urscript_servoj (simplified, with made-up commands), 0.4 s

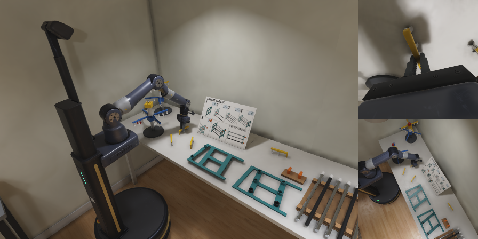R joints 14 77 54 -1 64 -3, 568 -133 36, -25 5 -97, -18 -98 0, 13. Torso joints 567. Base. Camera -579 -1117 960, 66 58 -48, 62 -78 -10
servoj([0.2489, 1.3379, 0.9470, -0.0190, 1.1147, -0.0571])
rq_move(225)
set_torso([0.567])
set_base([0.000, 0.000, 0.0000])

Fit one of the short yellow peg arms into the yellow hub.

servoj([0.2484, 1.3242, 0.9553, -0.0188, 1.1201, -0.0569])
rq_move(255)
